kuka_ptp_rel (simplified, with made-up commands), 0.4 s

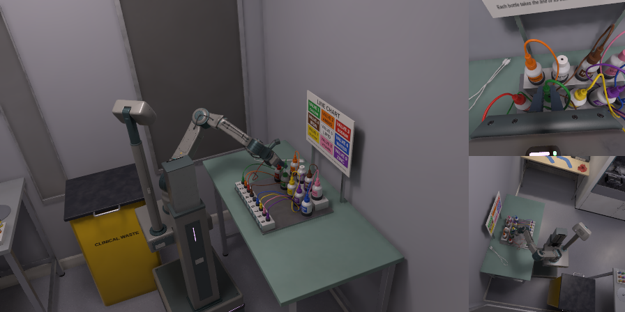R joints 60 46 -83 108 95 59 -82, -157 -565 160, -7 -70 -71, -99 11 -1, 12. Torso joints 427. Base. Camera -1606 340 1295, 78 -33 -53, -44 -89 -9

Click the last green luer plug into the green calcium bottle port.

PTP_REL {A1 0.37, A2 0.39, A3 0.94, A4 0.82, A5 1.29, A6 -0.39, A7 -1.39}
GRIP(0.3)
